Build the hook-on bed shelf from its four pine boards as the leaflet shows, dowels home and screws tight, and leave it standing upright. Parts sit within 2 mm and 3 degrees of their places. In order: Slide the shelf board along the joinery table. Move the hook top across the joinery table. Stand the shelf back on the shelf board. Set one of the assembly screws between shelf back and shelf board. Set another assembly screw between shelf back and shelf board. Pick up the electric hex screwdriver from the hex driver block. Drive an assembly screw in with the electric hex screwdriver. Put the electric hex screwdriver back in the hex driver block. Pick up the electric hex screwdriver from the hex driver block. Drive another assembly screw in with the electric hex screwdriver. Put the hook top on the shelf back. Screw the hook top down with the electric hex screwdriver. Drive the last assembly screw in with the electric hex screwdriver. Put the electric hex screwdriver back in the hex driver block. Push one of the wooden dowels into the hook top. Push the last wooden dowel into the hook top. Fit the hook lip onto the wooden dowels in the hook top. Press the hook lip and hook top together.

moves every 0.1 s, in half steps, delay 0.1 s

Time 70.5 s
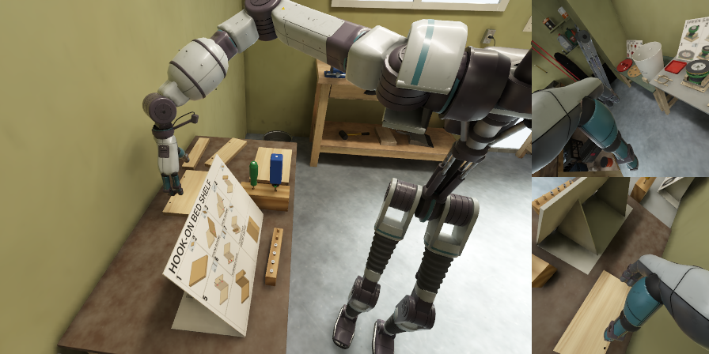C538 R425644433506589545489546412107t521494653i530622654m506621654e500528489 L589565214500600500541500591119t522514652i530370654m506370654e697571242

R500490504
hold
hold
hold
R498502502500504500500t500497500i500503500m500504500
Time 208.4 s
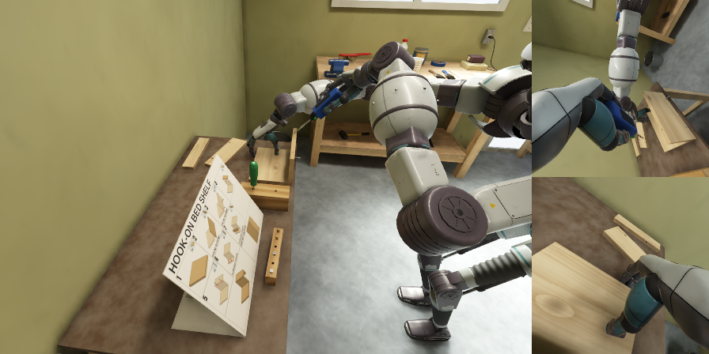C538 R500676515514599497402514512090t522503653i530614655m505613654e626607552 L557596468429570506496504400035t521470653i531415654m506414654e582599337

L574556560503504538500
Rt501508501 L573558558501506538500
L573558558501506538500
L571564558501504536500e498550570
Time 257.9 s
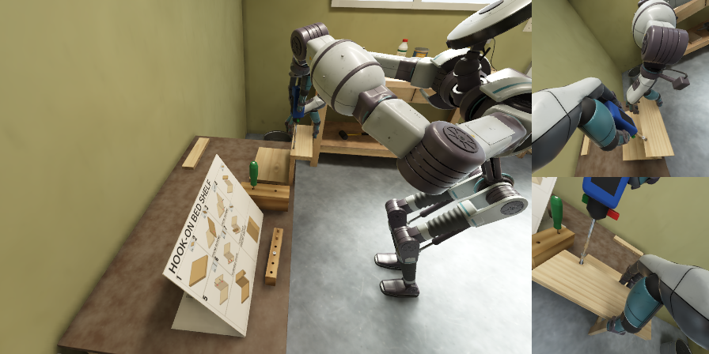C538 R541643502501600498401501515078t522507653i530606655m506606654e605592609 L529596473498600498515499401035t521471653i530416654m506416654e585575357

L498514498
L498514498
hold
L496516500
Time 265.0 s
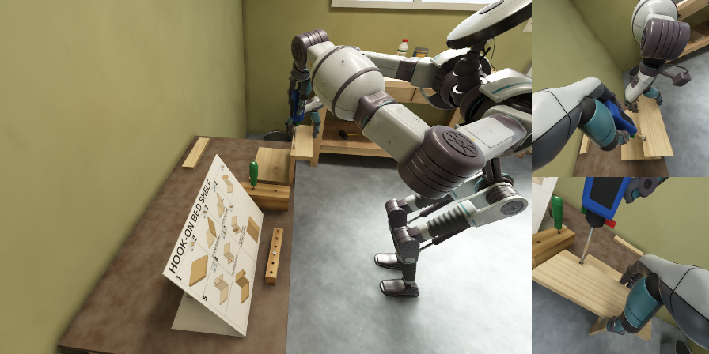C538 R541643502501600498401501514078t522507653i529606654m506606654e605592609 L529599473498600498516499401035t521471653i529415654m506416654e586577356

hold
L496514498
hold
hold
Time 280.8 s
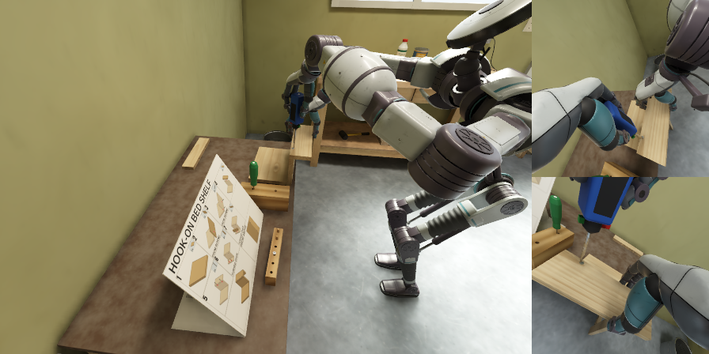C538 R541643502501600498401501515078t521507653i529606654m506606654e605591609 L529602473499600498552498415035t521471653i529415654m506417654e589574352

L498498500500498500500
L498498500500496500500
L500500500500494500500
L500500500500494500500
L500498502500492500500
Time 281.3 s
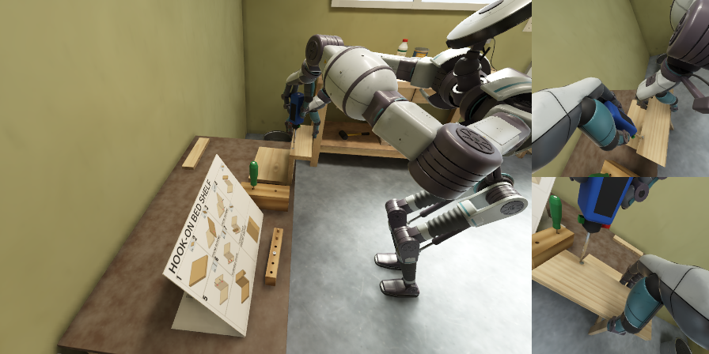C538 R541643502501600498401501515078t521507653i529606654m506606654e605591609 L529602473499600498555498416035t521471653i529415654m506417654e589573352

L500498502500492500500
L500498502500492500500
L498498500500492500500
L498498500500490500500e504488498
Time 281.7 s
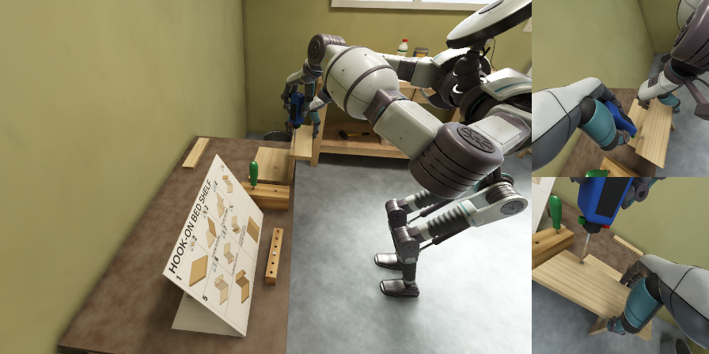C538 R541643502501600498401501515078t521507653i529606654m506606654e605591609 L529602473500600498560498420035t521471653i529415654m506417654e589573352

L498498500500492500500
L500498500500494500500
L500500500500496500500
hold
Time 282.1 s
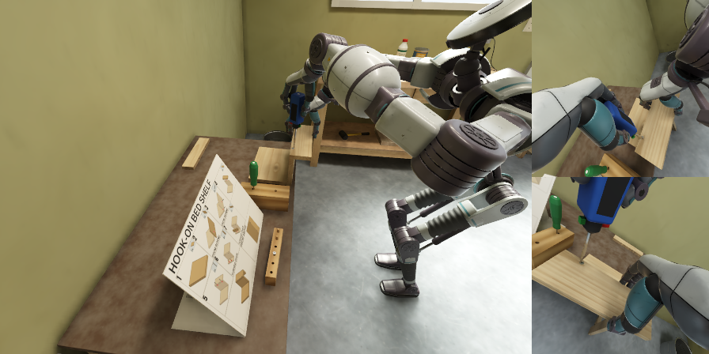C538 R541643502501600498401501515078t521507653i529606654m506606654e605591609 L529602473500600498564498423035t521471653i529415654m506417654e590571352

hold
R502508500500498498500t501538495i501476498m500488499 L500492502
R502504500t500513500i500492500m500496500 L500484502
R502502500500498500500t500499500i500501500m501500500 L498472500
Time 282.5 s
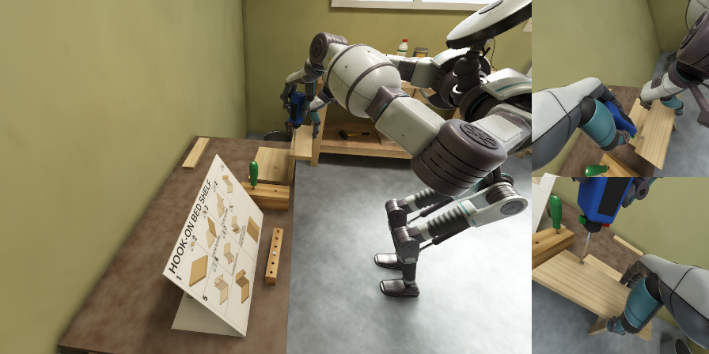C538 R541643502501600498401501515079t521507653i529606654m506607654e605591609 L529600473500600498564499423035t521471653i529415654m506417654e590571352

R502500500m500501500 L498460500
L500452500
Rt499500500i500501500m500501500 L502454500498498500500
Rt500498500i500502500m500502500 L502466500
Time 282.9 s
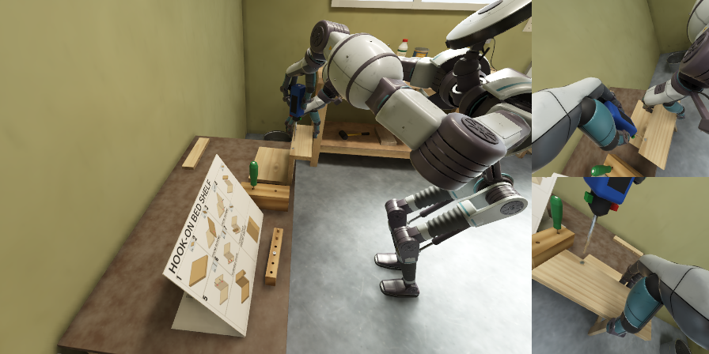C538 R541643502500600498401501515083t522505653i529608654m506608654e605591609 L529593473500600498564499423035t521471653i529415654m506417654e589569353

R500498500t500494500i500506500m500507500 L500480500500500500500
R500494500t500493500i500510500m500511500 L500490500
R500486500t500493500i501511500m500511500
R500472500t500493500i501509500m500510500
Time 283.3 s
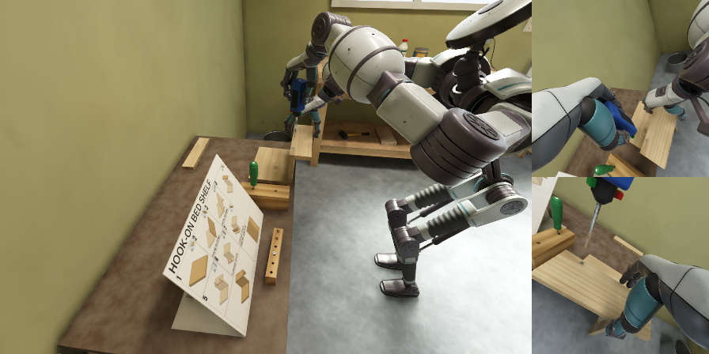C538 R541642502501600498401501514098t521499653i529617654m506617655e605591609 L529590473500600498565498424035t521471653i529415654m506417654e589567354

R502462500t500496500i501504500m500505500e500474500
R502456500i500500501m500501500e500470500
R500456500i500499500m500498500e500474498 Le502490502
R500468500i500499500
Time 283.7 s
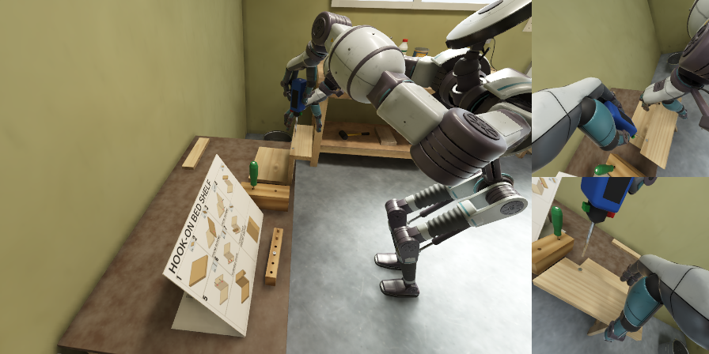C538 R541634502501600498401501514109t521494653i530623655m506623655e605587609 L529590473500600498565498424035t521471653i529415654m506417654e589567354

R500478500 L500496500
hold
hold
R500500500
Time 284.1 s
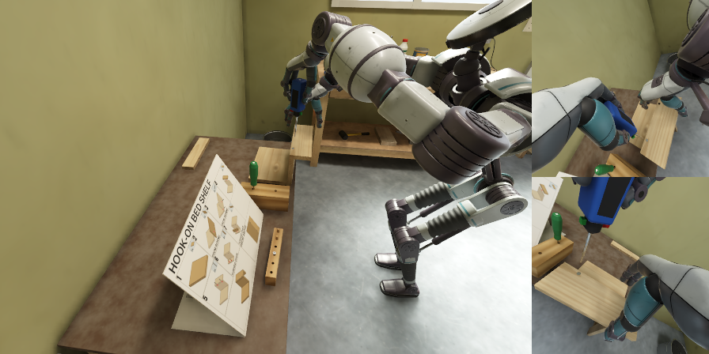C538 R541630502501600498401501514108t521494653i530622655m506622655e605584609 L529589473500600498565498424035t521471653i529415654m506417654e589566354

hold
Rt500502500i500498500m500499500 L500498498
R496498502500496500500t500506500i500495500m500495500 L499500490
R491496507500492500500i500495500 L496502476
R483494514500484500500t500505500i500495500m500495500 L490506455
R475492516500476502500t500505500i500495500m500495500 L486510433500498500500
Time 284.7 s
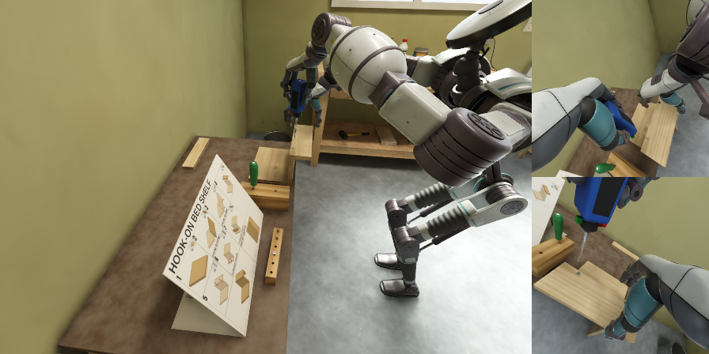C538 R540630503501600498401501512098t521499653i530617655m506618655e605584610 L528590471500600497564498424035t521471653i529415654m506417654e590566353

R468488521500468500500t500505500i500495500m500495500 L482514413t505454482i500531488e542520448
R464488525500464500500t500505500i500495500m500495500 L481518401500498500500e549520443
R460490528500462502500t500505500i500495500m500495500 L479518395500498500500e549526445
R460498530500462502500t500505500i500495500m500495500 L479518395500498500500e550524449
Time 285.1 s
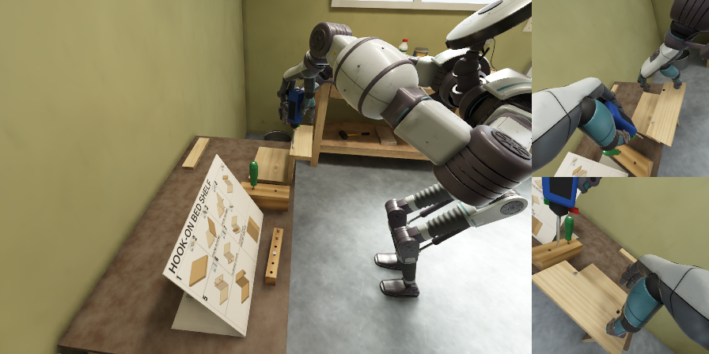C538 R534628507501600499401501490087t521504653i530611655m506612655e610585615 L525593454499600498565499424035t520471653i530415654m506417654e598571342

R460508530498464500500t500505500i500495500m500495500e520510520 L479518395e546524454
R460518528498464500500t500505500i500495500m500495500e515514515 L479518395500498498500e548518458
R458526528498462502500t500505500i500495500m500495500 L479518397500496498500
R460540528500462502500t500504500i500495500m500495500 L479518397
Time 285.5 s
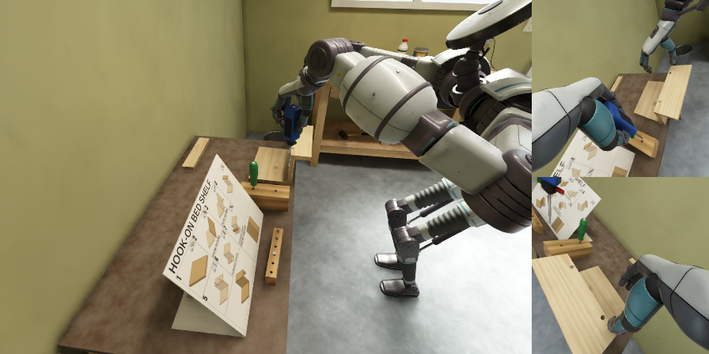C538 R525629513501600499407501463075t521510653i530605655m506606655e614587618 L520597432500600498566499425035t520471653i530415654m506416654e609576332

R460548530500464500500t500504500i500495500m500495500 L479518395498498500500
R460558528500464500500t500504500i500495500m500495500 L479518395
R460564528498462500500t500504500i500495500m500495500 L479518395500498500500e540512474
R464570525500464502500t500504500i500495500m500495500 L479518397e536508477
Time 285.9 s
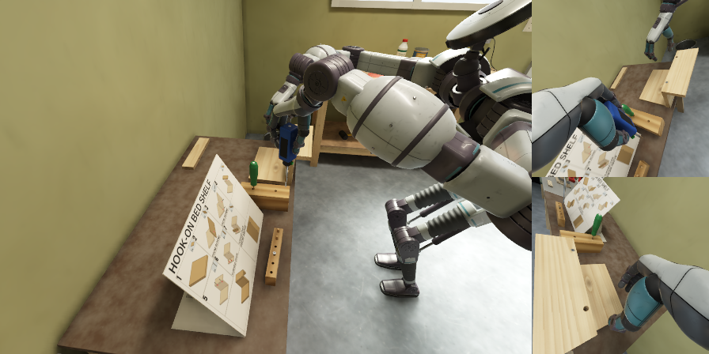C538 R516640519501600500423500436063t521515653i530598655m506599655e614597618 L515602407500600498567499426035t520471653i530415654m506416654e620581324

R472574521500474502500t500504500i500495500m500495500 L479518395498498500500e532508481
R481578514500482500500t500504500i500495500m500495500 L481518397498496500500e527508484
R491576509t500504500i500495500m500495500 L481518397e523510486
R496568502t500504500i500495500m500495500 L481520401e519508488
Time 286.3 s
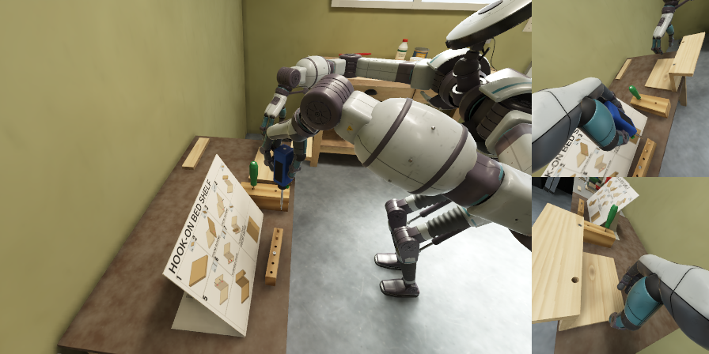C538 R511654523501600499435500424053t521519653i530593655m506594655e612603616 L512606388500600498569499427035t520471653i530415654m506416654e624582322

R500560500500500502500t500504500i500495500m500495500 L482530415500498500500e515506491
R502550500t500504500i500495500m500495500 L486538433e514510495
R502536502t500504500i500495500m500495500 L492548461t508454482e513512493
R500524502500500500500t500504500i500495500m500495500 L496550482
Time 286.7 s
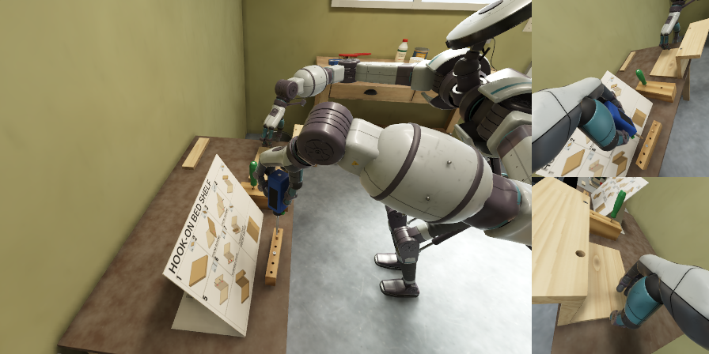C538 R510667523500600499436500423043t521524653i530587655m506588655e613609616 L508613369500600499570499428035t520471653i530415654m506416654e628584320

Rt500504500i500495500m500495500 L500544496
Rt500505500i500495500m500495500 L500538500
Rt500505500i500495500m500495500 L500526500
Rt500505500i500495500m500495500 L502516500
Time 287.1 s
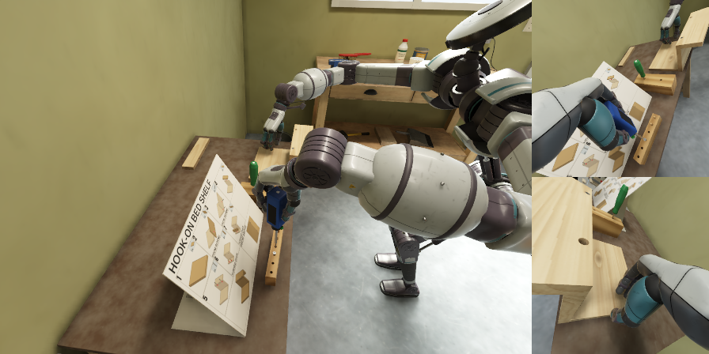C538 R510670523501600499436500423032t522529653i530580655m506581655e613611616 L507623367500600498570499428035t520471653i530415654m506416654e630587319

Rt500505500i500495500m500495500
Rt500505500i500495500m500495500
R500500500t500505500i500495500m500494500
Rt500505500i500494500m500494500
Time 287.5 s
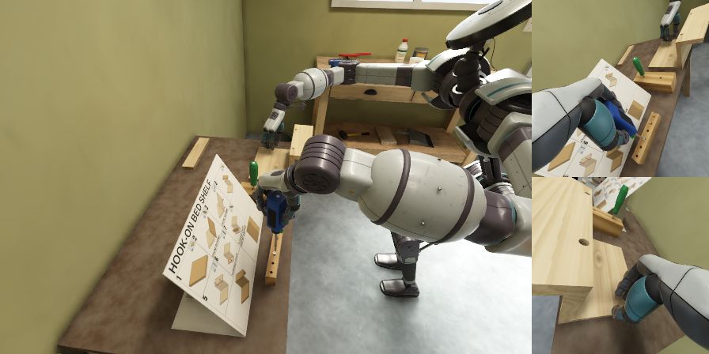C538 R510670523500600499436500423018t522535653i530574655m506575655e613611616 L508625367500600498570499428035t520471653i530415654m506416654e630587318

Rt500505500i500494500m500494500
Rt499505500i500494500m500494500
Rt499505500i500495500m500495500
Rt500505500
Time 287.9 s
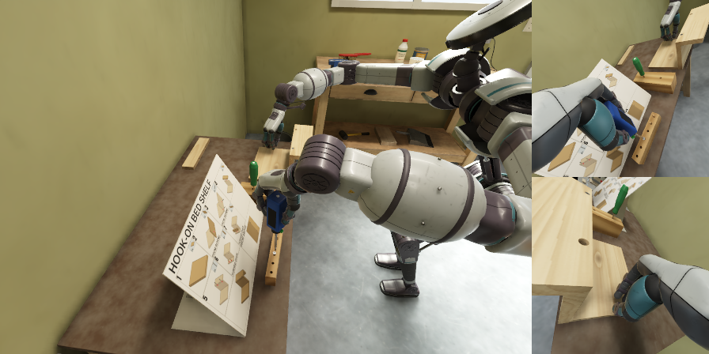C538 R510670523500600499436500423005t521541653i530567655m506567655e613611615 L508625367500600498570499428035t520471653i530415654m506416654e630587318

Rt500505500 L500498502
Rt500505500 L500502502
Rt500505500 L498506502
L498510502500500502500
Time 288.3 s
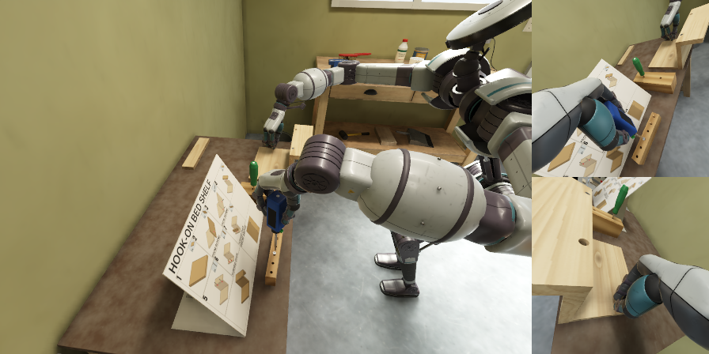C538 R510670523500600499436500423000t521547653i530564655m506565655e613611615 L507626367500600498570499428035t520471653i530415654m506416654e630587319

Rt501511496i500492497m500496498 L498512502
Rt503526489i499482492m500491495 L500512500
Rt504531485i499478489m501489494 L500510500
Rt503523490i499483492m501494497 L500508500
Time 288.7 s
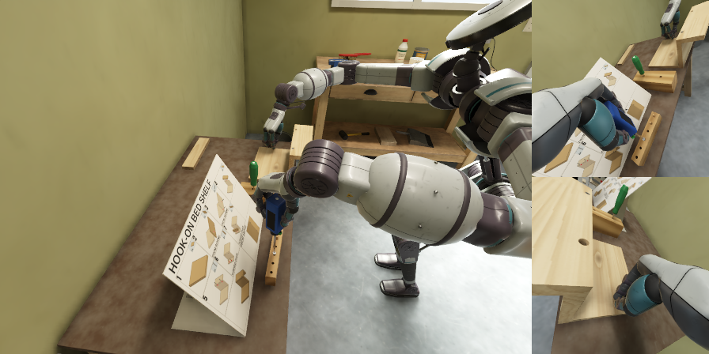C538 R510670523500600499436500423000t521552652i530564655m506562653e613611615 L507628367499600498570499428035t520471653i530415654m506416654e630588318

Rt503514494i500489495m500498499 Lt509454482
Rt501506497i501494497m499500500 L500506500
Rt500498499i500499499m499503501 L500506500
Rt500497500i500501500
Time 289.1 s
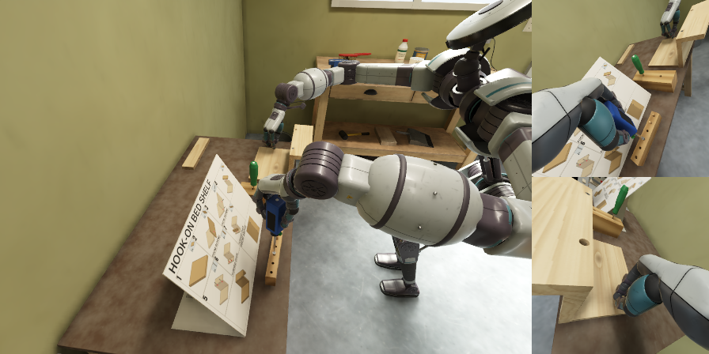C538 R510670523500600499436500423000t521552652i531564654m506561653e613611615 L507629367499600498570500428035t521471653i530415654m506417654e630588318

hold
hold
Rt501507497i500495498m500498499
Rt503524490i499483493m501492496
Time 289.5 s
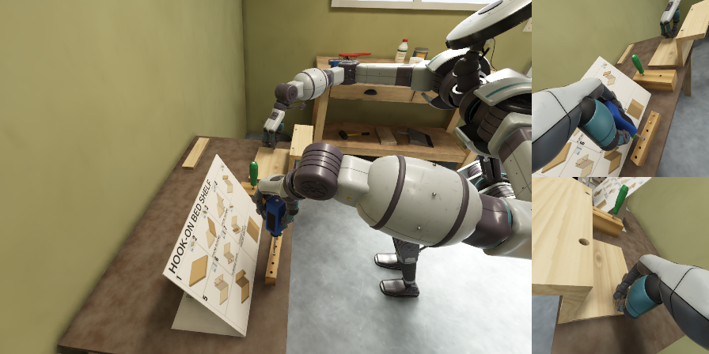C538 R510670523500600499436500423000t520549652i531565654m506564654e613611615 L507629367499600498570499428035t521471653i530415654m506417654e630588318

Rt505534483i498476488m501488494 L500498500
Rt504525488i497483492m501492496 L500496500
Rt503516493i497489495m501495498 L500490500
Rt502509496i499493497m501498499 L500480500
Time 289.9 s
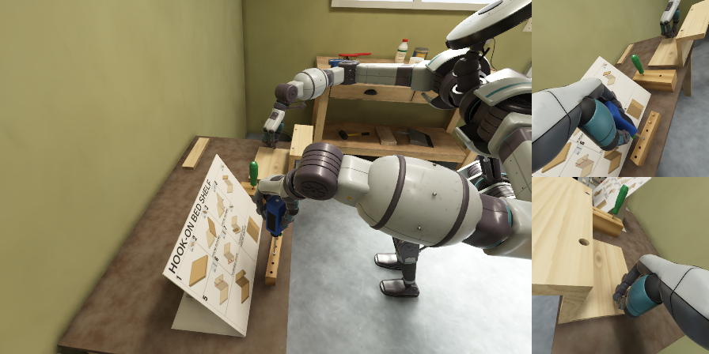C538 R510670523500600499436500423000t519555650i531562653m505561653e613611615 L507629367499600498570499428035t521471653i530415654m506417654e630588318

R502500500t501502499i498498499m500501500 L500468500
Rt500495501i500503501m499503501 L500462502
Rt500494501i500503501 L500458502
L500460500
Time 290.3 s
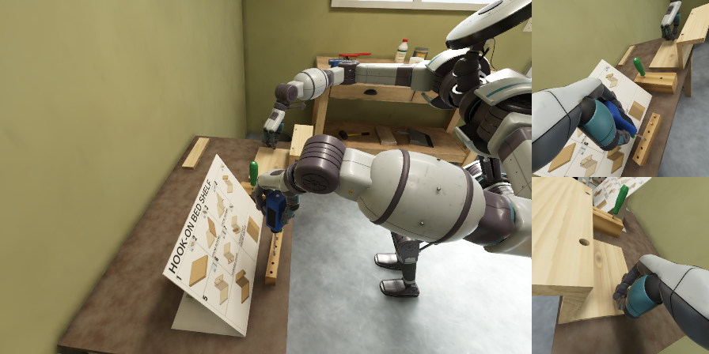C538 R510670523500600499436500423000t520552650i532564654m505563653e613611615 L507623367499600499570500428035t521471653i530415654m506417654e629587319

Rt500500499i500499500m500499500 L502464500
Rt503520492i499486494m501493497 L500470500
Rt500492502i499502501m500501501 L500478500
Rt500491503i499504501 L500486500
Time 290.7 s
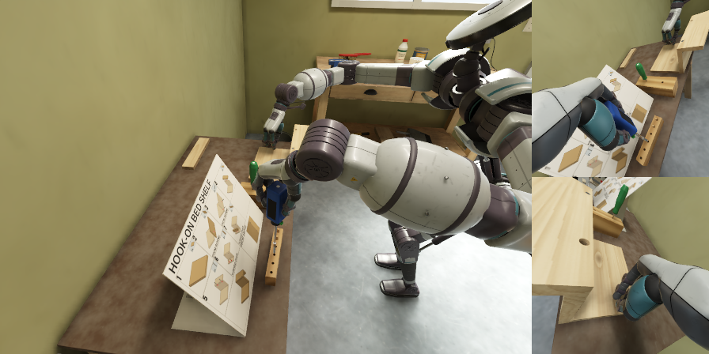C538 R510670523500600499436500423000t520552649i532563654m505562654e613611616 L507617367499600499570500428035t521471653i530415654m506417654e629586319

Rt500492503m500503501
Ri499501500
hold
Rt501502501i499499500
L500494502
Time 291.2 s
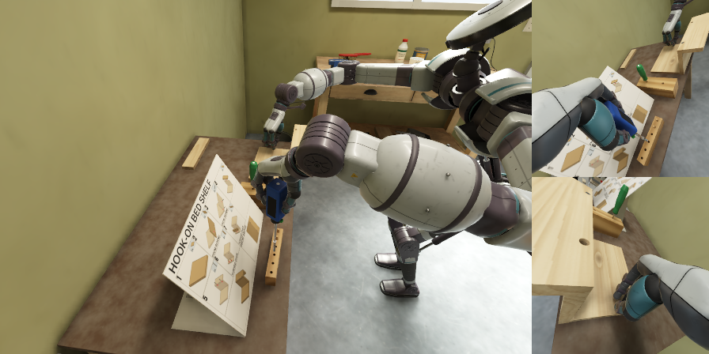C538 R510670523500600499436500423001t520544652i531566655m505565655e613611616 L507616367499600498570500428035t521471653i530415654m506417654e628586319

Rt501503501i500499500m500499500 L500486502e498490500
Rt501504500i500499500 L502472504e496486502
Rt501505500 L503450510500502500500e490486505
Rt502513496i499491497m501496498 L506440528500506500500e483486512
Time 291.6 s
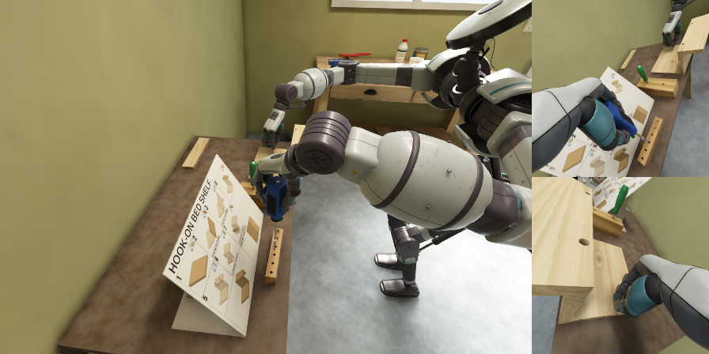C538 R510670523500600499436500423000t521547653i530565655m505564655e613610615 L507613368499600499570500428035t521471653i530415654m506417654e628584320

Rt504528488i498480491m501491495 L511440559500512500500e475484514
Rt506538480i498473486m501487493 L518448587498518500500e471484517
Rt505529485i500478489m501492495 L519452601498520500500e470486519
Rt505521490i503483493m501495498 L521458603500520498500e464484523
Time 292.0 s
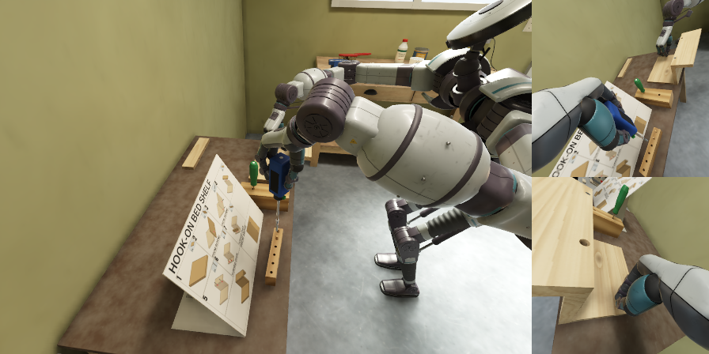C538 R510670523500600499436500423000t519553652i528564654m504560652e613610615 L510600381499600498562499422035t522471653i530415654m506417654e622581323

Rt503513493i501489495m501499499 L521460603502520498500e462480525
Rt501506496i500494497m500501500 L521458601502520500500
Rt500499499i499500499m500503501 L519458601500520500500
Rt500496501i500502501m500503502 L521460603500520500500
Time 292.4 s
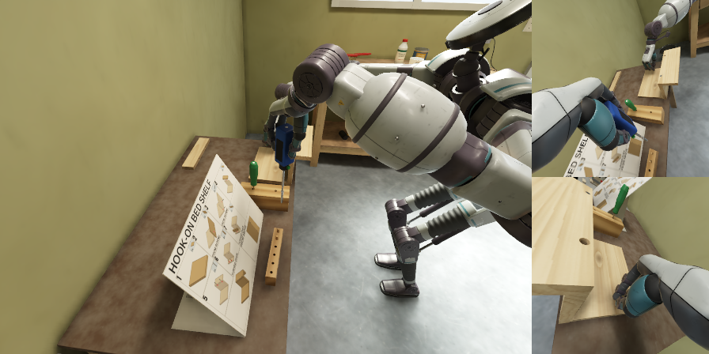C538 R510671523501600499436500423000t521552651i532563654m505561652e613611616 L513593400499600498552499414035t522471653i530415654m506417654e616578327

L521464605500520500500e455482536
L521468605502522500500e455480538
Rt501512496i499491496m500496498 L521470605502522498500t506454482e454480542
Rt504529487i498480490m501490495 L521472605502522498500e452480546
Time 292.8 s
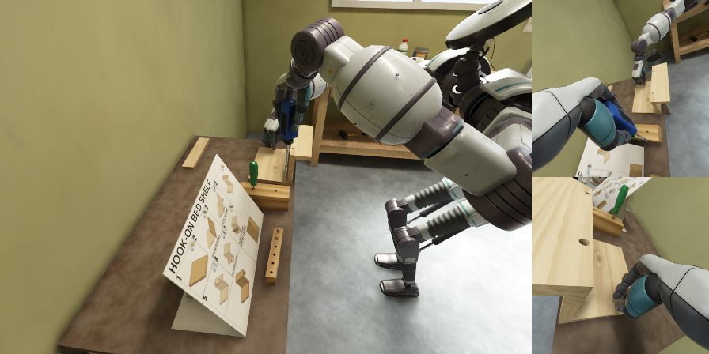C538 R510670523500600499436500423000t520549652i532565655m505564654e613610615 L518585425498600499536499407035t522471653i530415654m506417654e604573337

Rt506538480i498474486m501487493 L520476607500520500500e450482551
Rt504529486i496482491m501491495 L522478609500520500500e452480552
Rt503513493i496493497m502494497 L522482609500522500500e451486557
Rt503504498i501494498m503496498 L522484607502522500500e453484558
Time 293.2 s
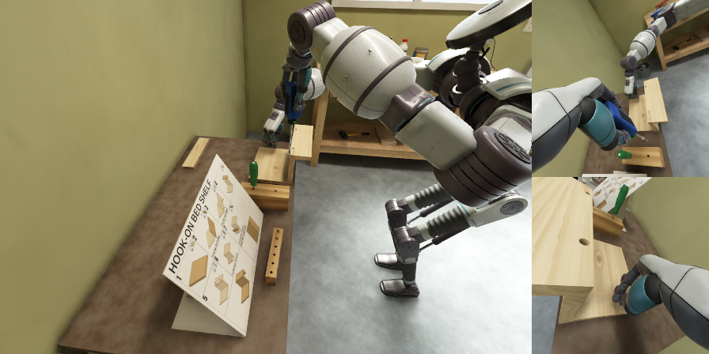C538 R510670523501600499436500423000t518565646i530558652m503561653e613611615 L522581445499600498523499403035t521471653i530415654m506416654e596570345

Rt503497500i503498500m503497499 L522490607502522500500e453486562
Rt499490502i500503502m501500500 L522494607500522500500e454488566
Rt498484504i500508504m500502501 L524498608500522500500e452490573
Rt497485504i501508503 L524498610502522500500e454492574
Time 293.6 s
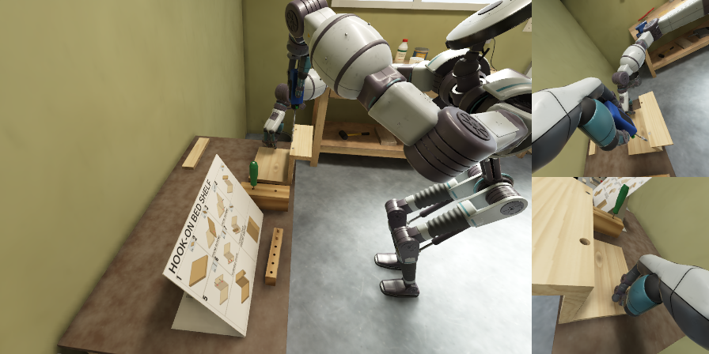C538 R510671523501600499436500423000t520563646i533558653m505562654e613611616 L526579468499600499507499400035t521471653i530415654m506416654e585567359

L522500609502522500500e457496576
Rt497486503i502508502 L522500609500520500500e461494578
Rm499503502 L522502609500520500500e461492586
L521506605500520500500e465494585
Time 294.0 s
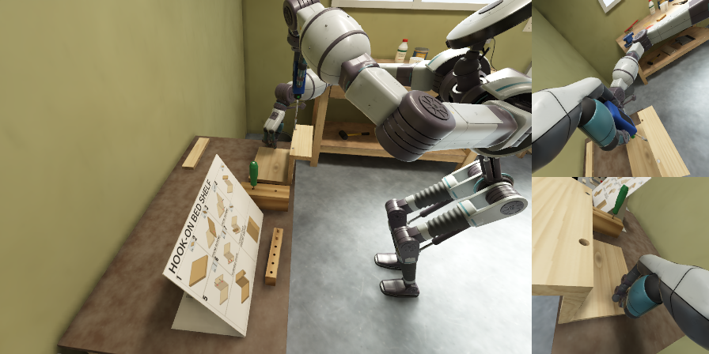C538 R510670523500600499436500423000t520561645i533558653m505562653e613610615 L531579491499600499491499400035t521471653i530415654m506416654e576565375

Rt497486504 L518510595502520500500e472498575
L517518573502516500500e477508560
L510528539e487518529
L503532514e496518502
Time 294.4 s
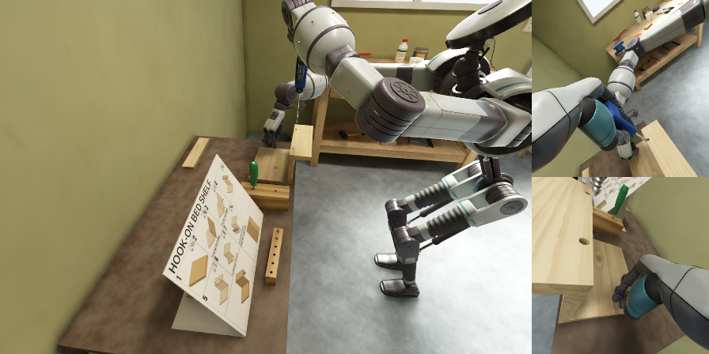C538 R510670524500600499436500423000t519560644i532558652m504561654e613610615 L535582512499600499476499403035t521471653i530415654m506416654e569566393

L500524500
Rm500504502 L502512498
Rt497487504
hold
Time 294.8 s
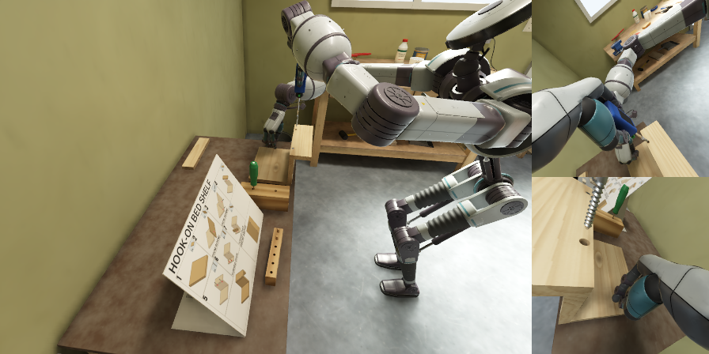C538 R510670523500600499436500423000t519560644i532558652m504562654e613611615 L535587512499600500476499403035t521471653i530415654m506416654e569568392

hold
L500498498500502500500
Rm499504502
L500498500
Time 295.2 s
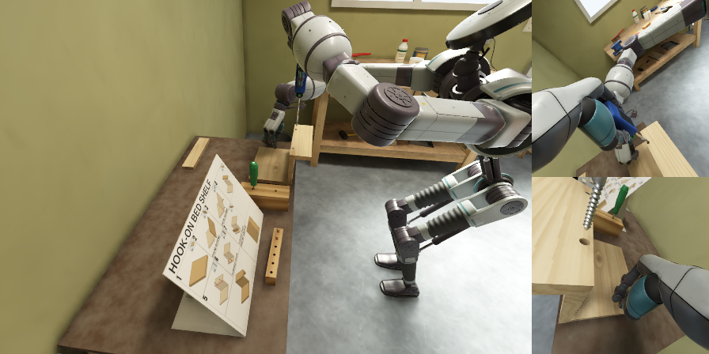C538 R510670523500600499436500423000t519560644i532558652m505562654e613611616 L535587513499600500476499403035t521471653i530415654m506416654e569568392

R500500500
R500504500 L500500500
R500508500 L500506500
R500514500 L498512498
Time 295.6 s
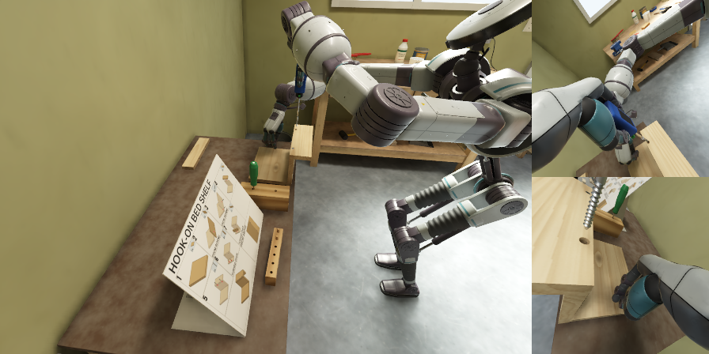C538 R510671523500600499436500423000t519560644i532558652m504562654e613611615 L535588513499600500475500403035t521471653i530415654m506416654e569568392

R500518500 L498514498
R500518500e498500498 L498510498498500502500
R500514500 L500508500
R500512502 L502506500
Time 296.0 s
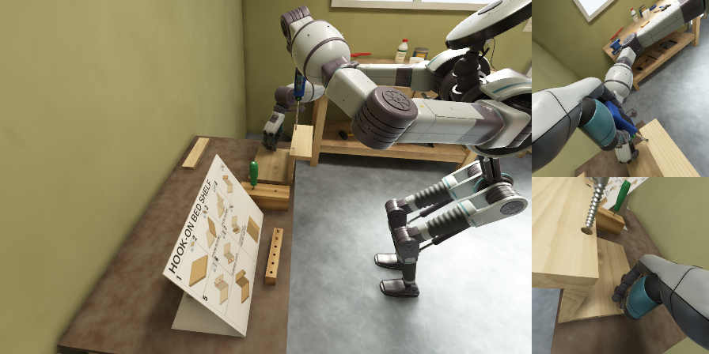C538 R510674523500600499436500423000t519559644i533559653m504561653e613611615 L535591512498600499475499403035t521471653i530415654m506416654e569570392

R500516502i502508503 L500508500
L498508500
R500518502 L498508500
L498510500
